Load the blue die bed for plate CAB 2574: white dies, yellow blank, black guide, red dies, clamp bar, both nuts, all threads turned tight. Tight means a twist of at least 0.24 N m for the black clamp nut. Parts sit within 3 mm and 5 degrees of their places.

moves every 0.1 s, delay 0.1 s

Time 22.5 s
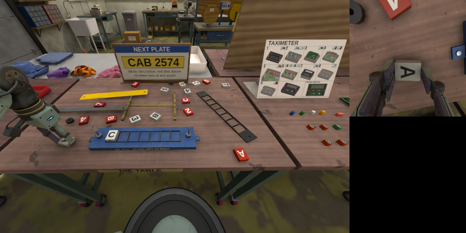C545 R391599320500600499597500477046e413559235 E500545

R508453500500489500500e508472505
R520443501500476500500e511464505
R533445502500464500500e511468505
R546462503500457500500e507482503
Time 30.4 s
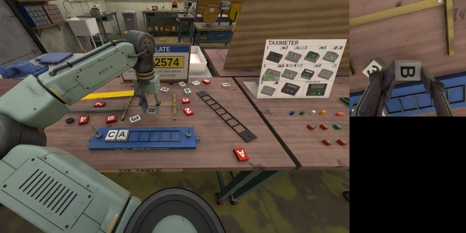C545 R473588350500600500599500488046e421546279 E500545

R481500466500450500500e491497459
R480500464500450500500e490504459
R481500465500450500500e490510462
R483499469500450500500
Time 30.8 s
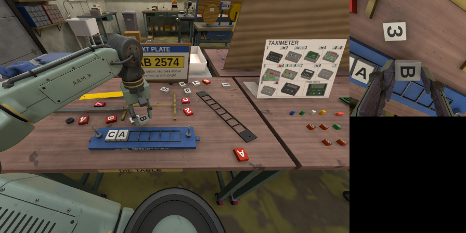C545 R466588336500600501583499556046e418543261 E500545

R485500473499450499500e498500466
R488499480499454500500e499499474
R492500486500458500500
R496502492500470500500e502496488
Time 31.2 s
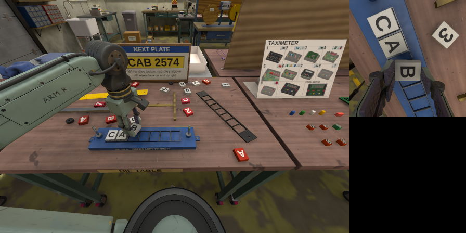C545 R460588325500600501528499596046e416544247 E500545

R498504496500483500500e499502495
R499504499
hold
R500499500500500500500
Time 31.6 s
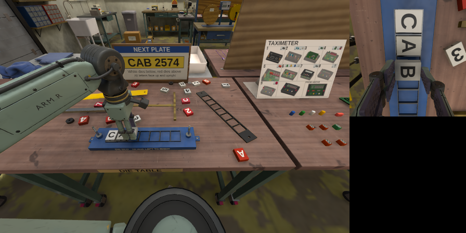C545 R458590323500600501498499600046e417544244 E500545

R500499500
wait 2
R500503500
R501506501
R501508501
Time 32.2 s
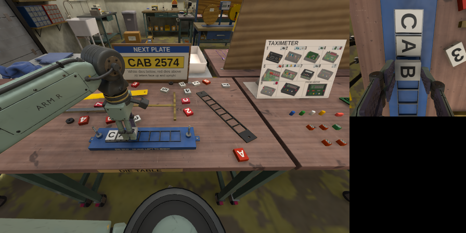C545 R458590323500600501498499600046e416545244 E500545

R500507501
R500507500
R500506500
R500504500
